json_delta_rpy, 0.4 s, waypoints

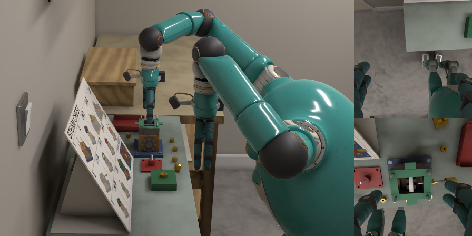R 477 -157 131, 0 -5 -100, 11 -99 5, 96, tips 0 -57 146, 12 56 147, -12 55 147. L 316 309 220, 0 -1 -100, 0 -100 1, 126, tips 0 75 145, 12 -74 147, -12 -74 147. Camera 350 1574 792, 2 -93 -36, -100 -4 4

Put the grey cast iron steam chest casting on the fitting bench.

{"right": {"position": {"x": 0.1, "y": -0.2, "z": -43.3}, "rotation": {"roll": 0.3, "pitch": -0.4, "yaw": -0.5}, "thumb": {"thumb_x": 0.0, "thumb_y": -0.2, "thumb_z": 0.0}, "index": {"index_x": 0.0, "index_y": 0.2, "index_z": 0.3}, "middle": {"middle_x": 0.0, "middle_y": 0.4, "middle_z": 0.0}}, "left": {"position": {"x": -0.1, "y": 0.0, "z": 0.0}}}
